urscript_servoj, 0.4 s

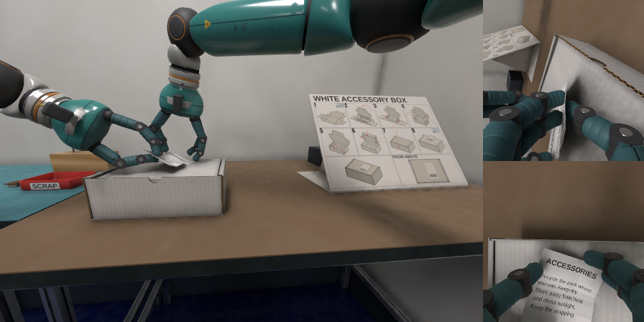R joints 118 20 -70 67 -100 76 -24, 583 157 913, 25 26 -93, 14 -96 -23, 50, tips 0 -30 146, 12 28 146, -12 48 148. L joints 123 93 -118 112 -2 30 92, 506 177 914, 25 -83 -50, -31 42 -85, 0, tips 0 7 145, 12 -5 146, -12 -6 146. Torso joints 389. Base. Head 0 12. Camera 189 0 967, 98 0 -21, 0 -100 0
servoj([2.0528, 0.3548, -1.2193, 1.1693, -1.7434, 1.3209, -0.4155]) # right
rq_move(153) # right
set_thumb([0.000, -0.030, 0.146]) # right
set_index([0.012, 0.028, 0.146]) # right
set_middle([-0.012, 0.048, 0.148]) # right
servoj([2.1521, 1.6249, -2.0636, 1.9634, -0.0393, 0.5186, 1.6010]) # left
rq_move(255) # left
set_thumb([0.000, 0.007, 0.145]) # left
set_index([0.012, -0.005, 0.146]) # left
set_middle([-0.012, -0.006, 0.146]) # left
set_torso([0.389])
set_base([0.000, 0.000, 0.0000])
set_head([-0.0010, 0.2120])

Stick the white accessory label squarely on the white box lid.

servoj([2.0440, 0.3585, -1.2224, 1.1742, -1.7471, 1.3145, -0.4147]) # right
rq_move(152) # right
set_thumb([0.000, -0.030, 0.145]) # right
set_index([0.012, 0.029, 0.146]) # right
set_middle([-0.012, 0.045, 0.147]) # right
set_thumb([0.000, -0.004, 0.139]) # left
set_index([0.012, 0.005, 0.142]) # left
set_middle([-0.012, 0.002, 0.142]) # left
set_base([0.000, 0.000, 0.0001])
set_head([-0.0036, 0.2139])
